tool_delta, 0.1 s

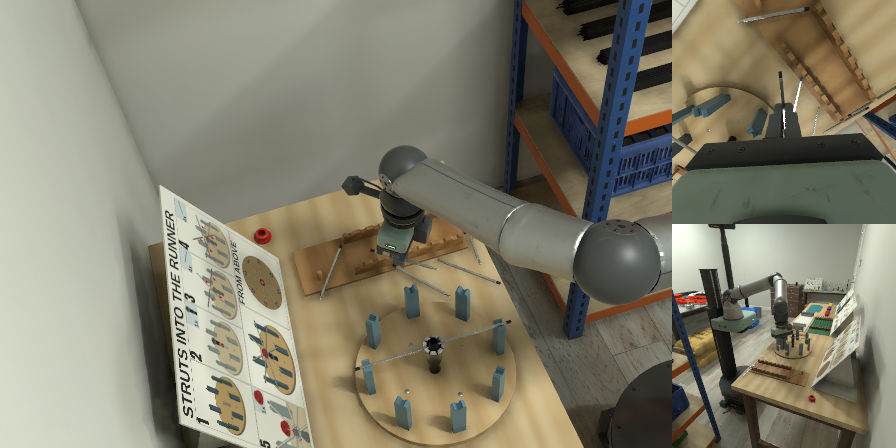R -27 1211 863, -8 100 4, 37 0 93, 3. Base. Camera 1313, -9 79 61, 99 11 0

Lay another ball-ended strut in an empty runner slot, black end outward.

R493486476501499482497 B500500500
